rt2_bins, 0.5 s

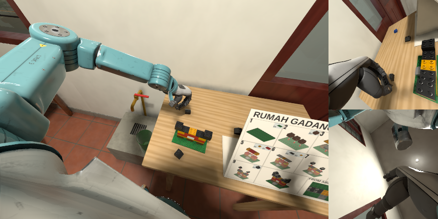R 377 -242 430, 90 21 38, -43 54 72, 96, tips 15 -12 123, 21 106 124, 4 106 125. L 528 156 122, 0 0 -100, -88 48 0, 26, tips 15 -27 124, 20 -67 125, 4 -68 125. Base. Head 29 52. Camera 145 36 588, 55 30 -78, 48 -88 0

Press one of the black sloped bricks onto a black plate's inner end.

0 128 128 128 128 128 128 0 128 128 128 128 128 128 128 128 128 98 73 143 128 127 198 225 128 128 128 128 128 128 128 128 128 128 128 128 128 128
